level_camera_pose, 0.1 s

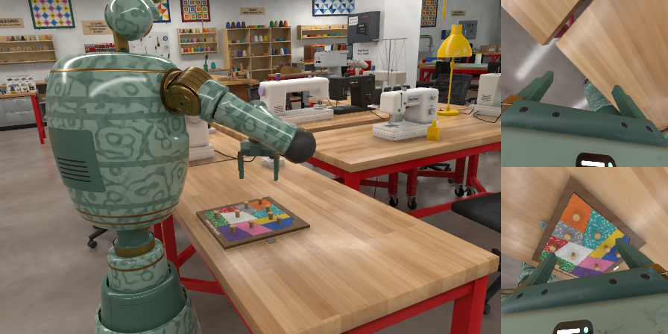R 7 412 1239, -3 100 -7, 96 0 -29, 110. L -442 412 1685, 0 100 1, 86 0 -51, 110. Base. Camera 547, -1 29 96, 100 5 0
R502603560497600493596500471110 L389603671500600501586500449110 B500500500

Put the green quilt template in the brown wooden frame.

R516599565499600495596500471110 L390603671
